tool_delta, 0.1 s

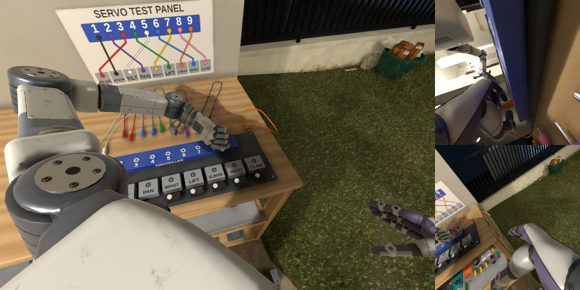R 351 420 120, -76 53 37, 51 15 85, 96, tips 15 -12 123, 21 106 124, 4 106 125, -13 107 122, -28 104 102. L 40 482 434, 89 42 19, -22 2 97, 11, tips 17 -29 107, 18 -66 108, 6 -44 68, -10 -41 60, -22 -40 54. Base. Head 40 50. Camera 526, 0 77 64, 100 0 0

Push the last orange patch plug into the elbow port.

R500500500t500500500 L500500495500500500499t500500500i500501500m500500505r500499503l501500504 B500500500 E499500
